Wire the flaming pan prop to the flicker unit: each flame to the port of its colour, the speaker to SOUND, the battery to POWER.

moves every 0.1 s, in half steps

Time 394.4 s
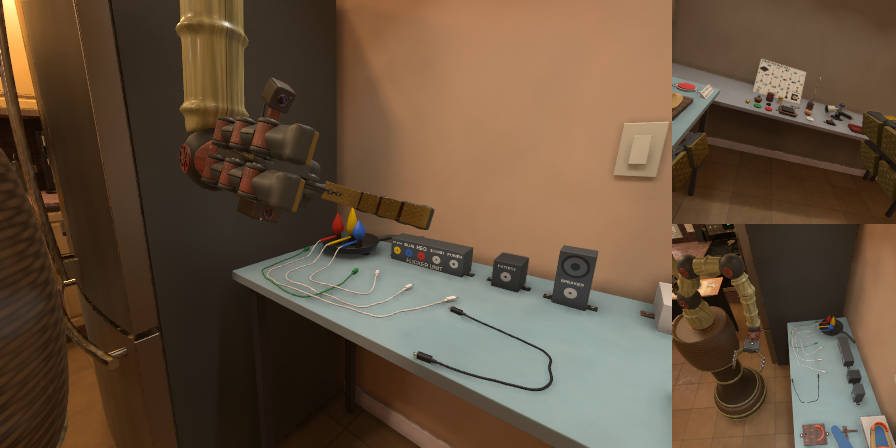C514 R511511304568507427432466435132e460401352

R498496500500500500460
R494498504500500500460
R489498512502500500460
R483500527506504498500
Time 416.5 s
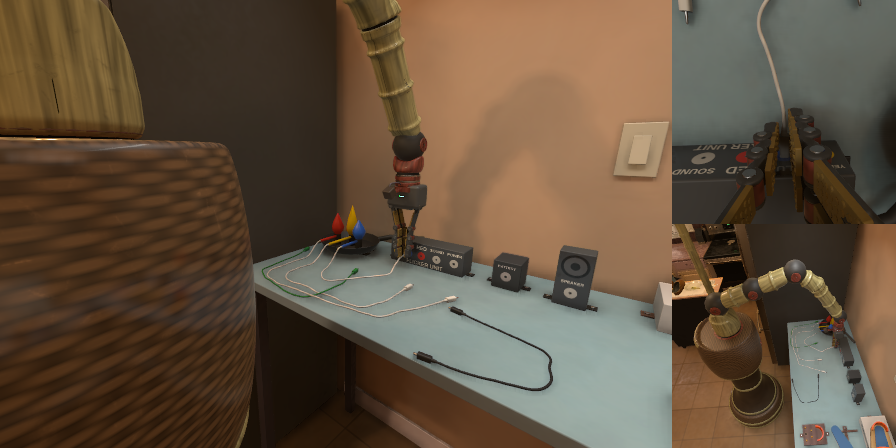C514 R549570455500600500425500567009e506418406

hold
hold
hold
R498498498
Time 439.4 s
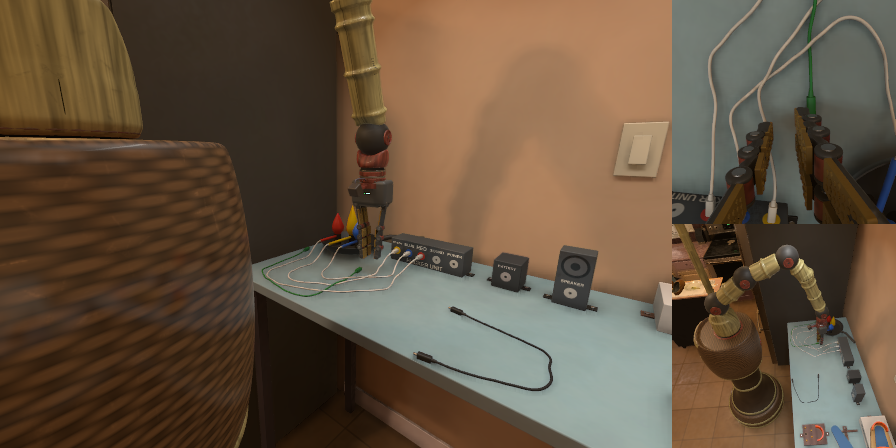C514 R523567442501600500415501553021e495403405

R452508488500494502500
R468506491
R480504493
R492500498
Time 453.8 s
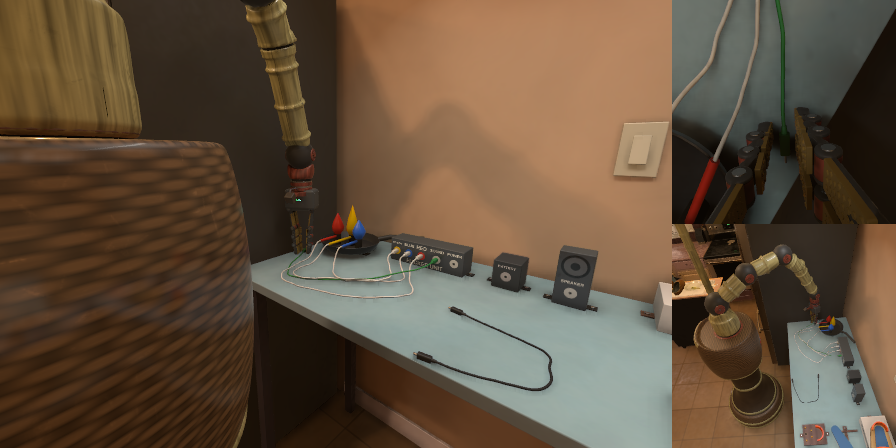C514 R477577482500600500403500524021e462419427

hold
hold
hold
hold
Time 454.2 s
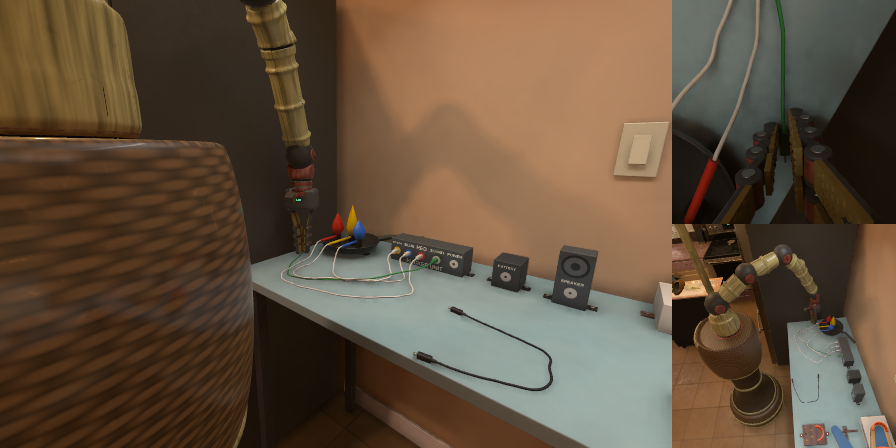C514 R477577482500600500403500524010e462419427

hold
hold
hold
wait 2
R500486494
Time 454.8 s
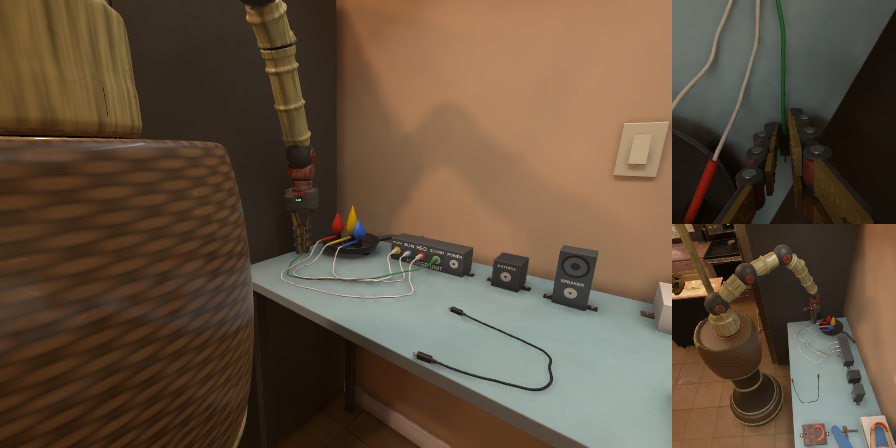C514 R477577482500600500403500524009e462419427

R500474492
R499454488
R497440480
R490430462
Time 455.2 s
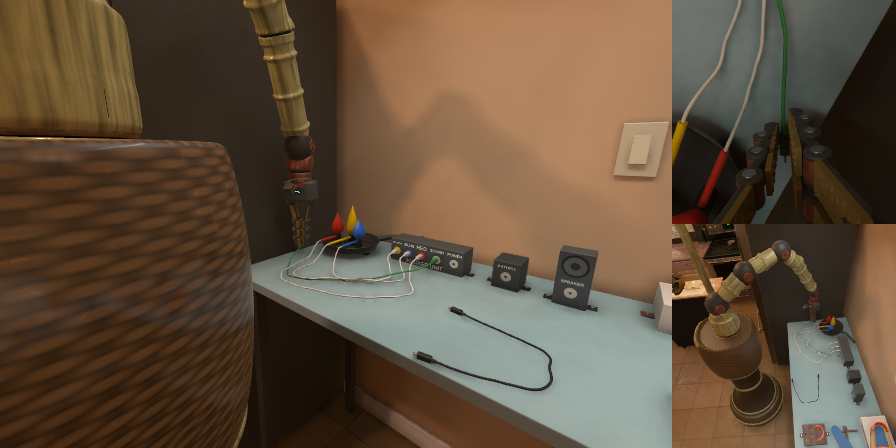C514 R477569480500600500403500524009e461411424

R485434437498502502500
R480456415498504502500
R478480401498504500500
R481496395498506500500
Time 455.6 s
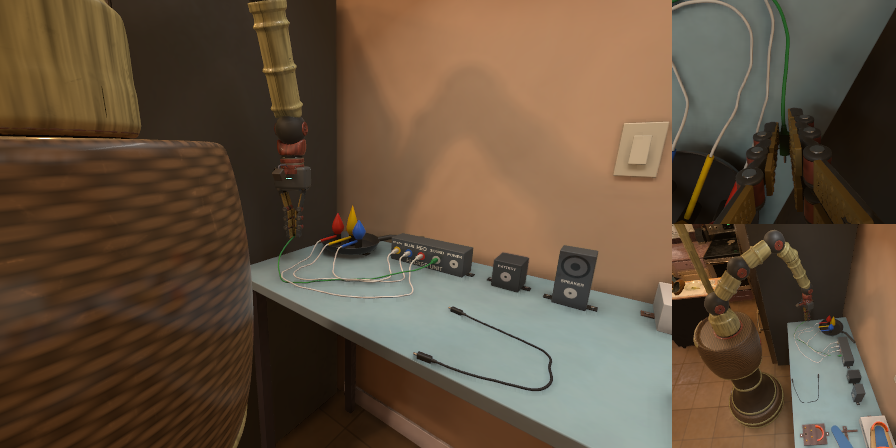C514 R473560464500600500403500526009e460397417

R487498395500508500500
R505498396500508500500
R523498395498508500500
R544496404498510502500
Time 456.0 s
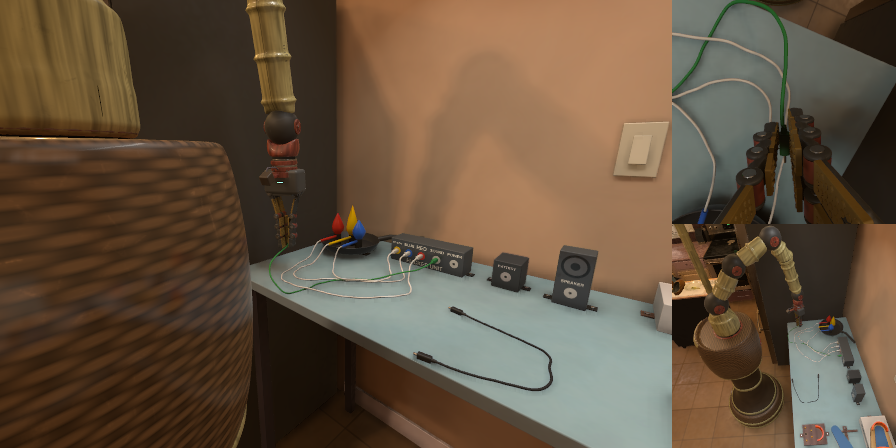C514 R472560442500600500405500531009e462391411

R558496410498510502500
R572498421498508500500
R579498429500508498500
R585498436500510498500
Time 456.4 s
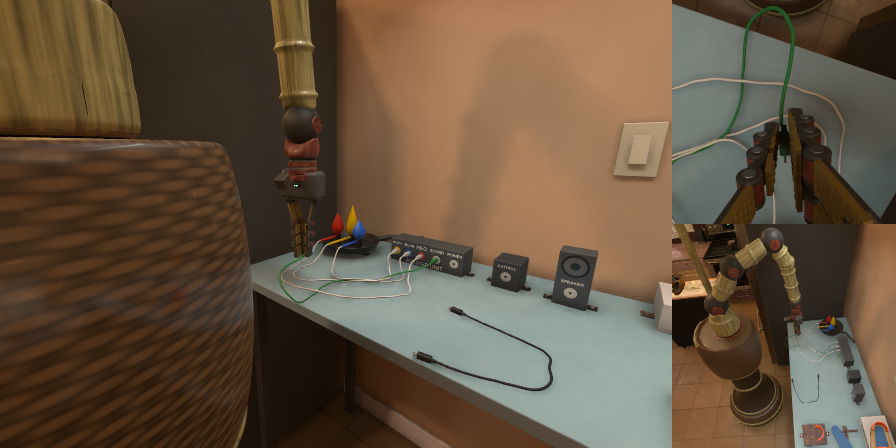C514 R486560425499600500407499538009e475389403

R591498444500510498500
R596498454498508500500
R600498462498508500500
R605500471498510498500
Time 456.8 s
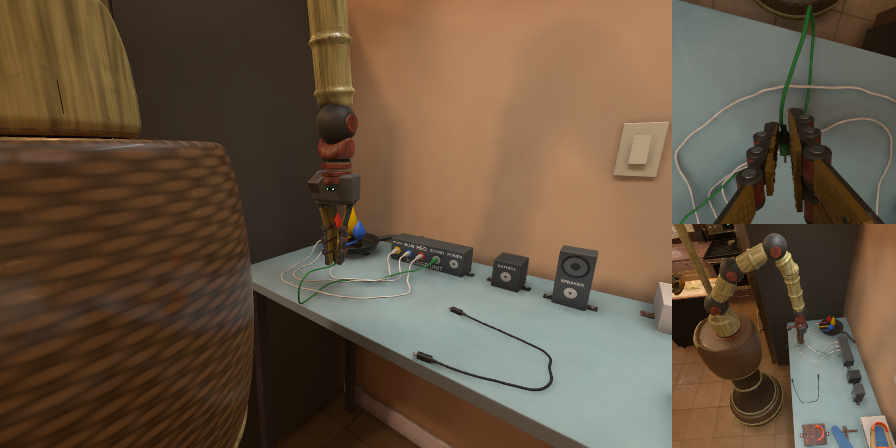C514 R506560415499600500410499544009e490389394

R605500477500510498500
R607500487500508498500
R608500495500508498500
R606502497498508498500
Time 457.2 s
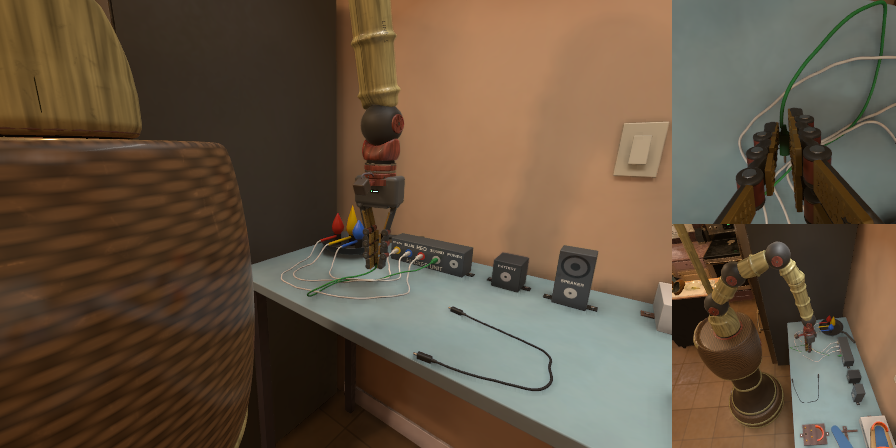C514 R528561411499600500413499550009e502393387

R606500499500510498500
R606500497500510498500
R604500495500510498500
R605500491500508498500
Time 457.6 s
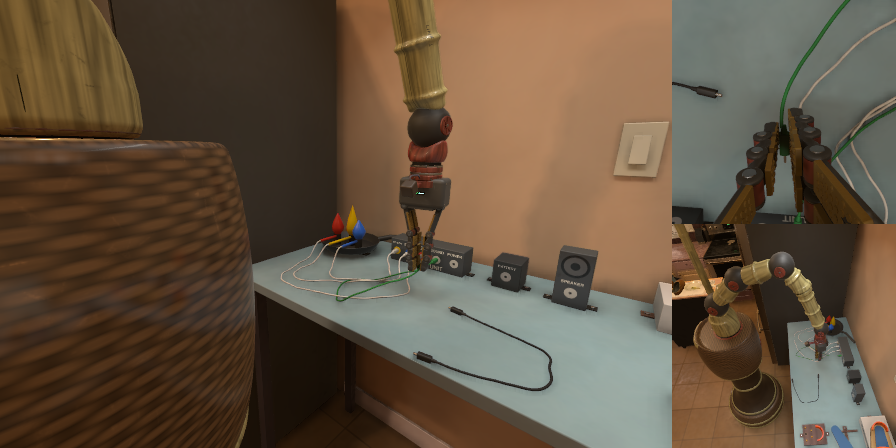C514 R550562410499600500417499556009e512399382

R603502485500508498500
R601500476500510498500
R597502470500510498500
R594500462500508498500
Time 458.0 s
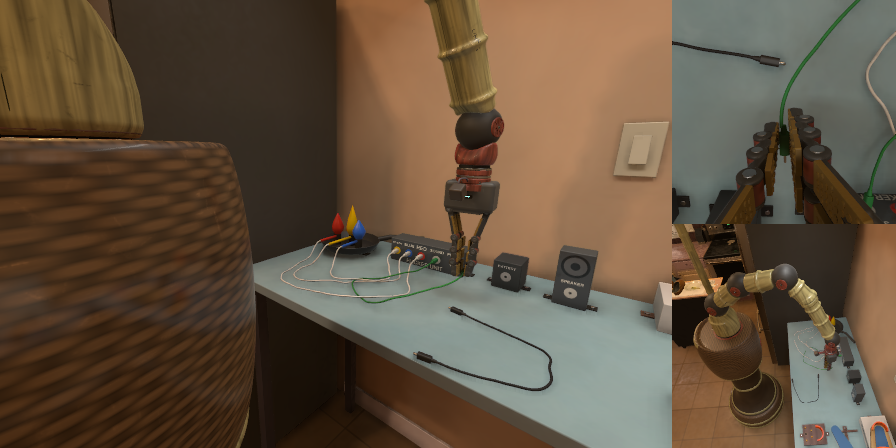C514 R572563405499600500421499561009e522406376

R590500454500508498500
R588500448500506496500
R587500442500506498500
R583500440
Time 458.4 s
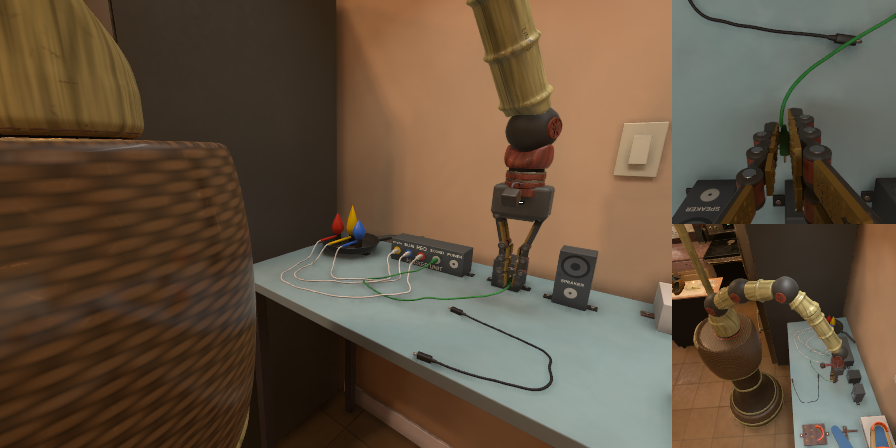C514 R591564394499600500424499565009e530413367

R583500442498502498500
R580508460
R573516481
R558518507
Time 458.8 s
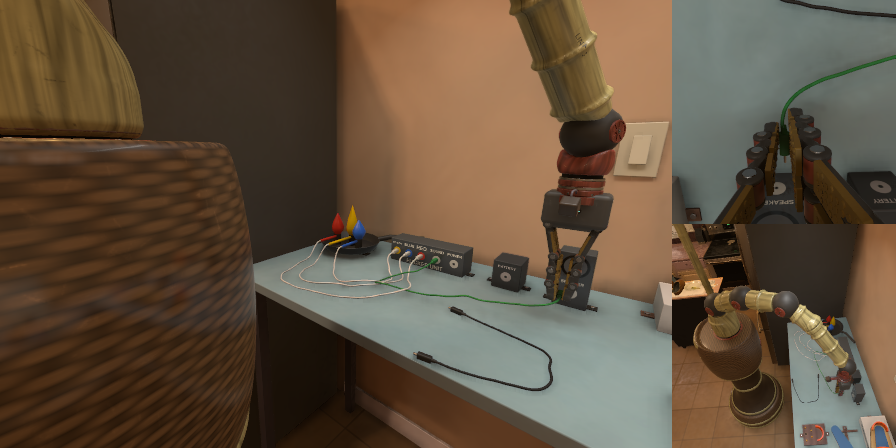C514 R609566385499600500425499566009e537424361

R539518522
R521512523
R509506514
R504500506502500498500
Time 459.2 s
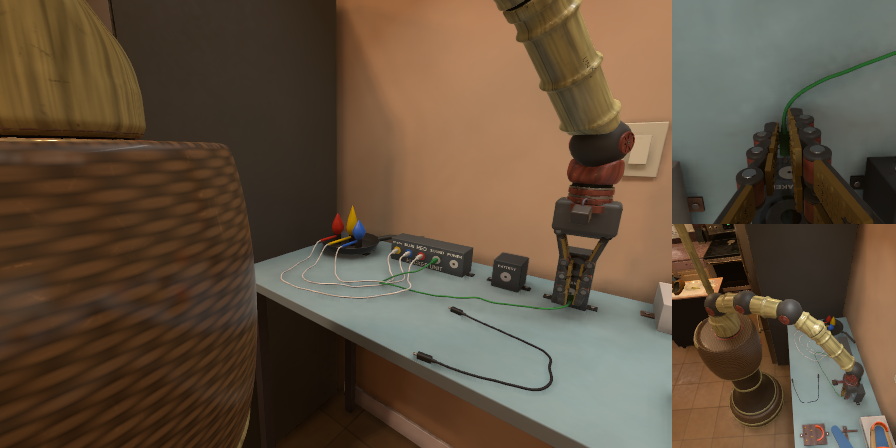C514 R615570389499600499425500566009e539432363

hold
R500496500
hold
hold
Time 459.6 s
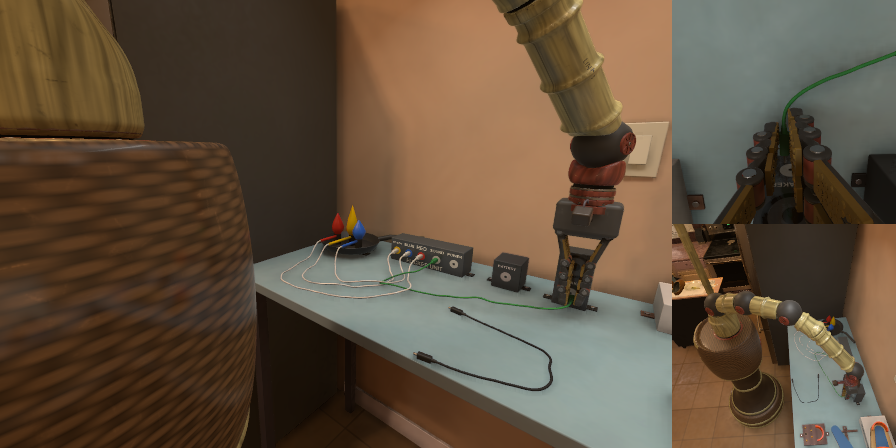C514 R616570390500600500425500566009e539433362

hold
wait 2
R496496500
R494494500
hold
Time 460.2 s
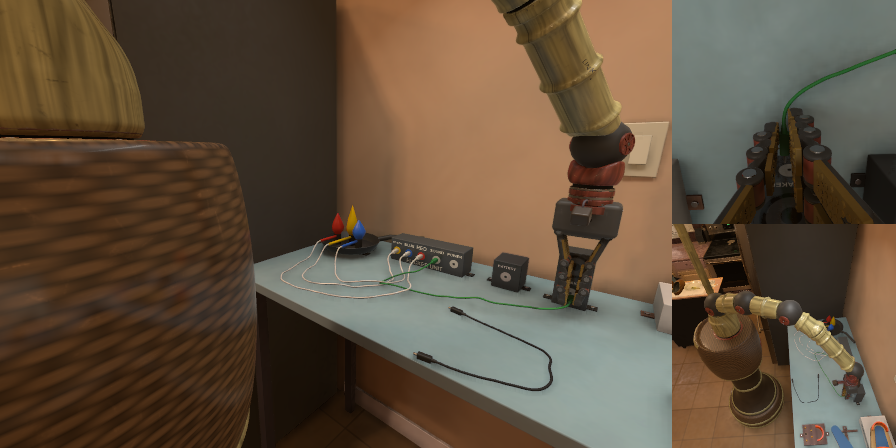C514 R615570390500600500425500566009e539433363

R496494500
hold
hold
R498496504
R498496508
